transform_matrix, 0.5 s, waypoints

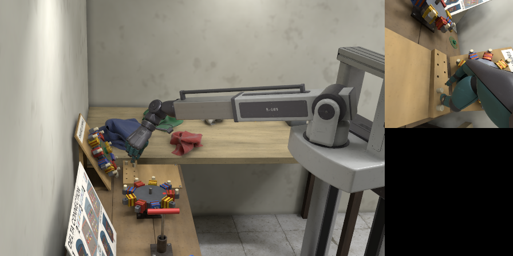R 588 -512 60, 18 -21 -96, 77 64 0, 9, tips 15 28 122, 15 67 123, 6 37 87, -9 31 78, -18 32 70. Base. Camera 1131 1182 986, -39 -83 -40, -91 40 7
matrix: -0.617 0.767 0.176 0.588 0.738 0.641 -0.209 -0.512 -0.273 0.001 -0.962 0.060; gripper: 0.009; thumb: 0.015 0.028 0.122; index: 0.015 0.067 0.123; middle: 0.006 0.037 0.087; ring: -0.009 0.031 0.078; little: -0.018 0.032 0.070
base: 0.000 0.000 0.000

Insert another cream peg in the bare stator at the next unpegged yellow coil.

matrix: -0.621 0.766 0.167 0.588 0.739 0.643 -0.199 -0.514 -0.260 0.000 -0.966 0.036; little: -0.017 0.032 0.071
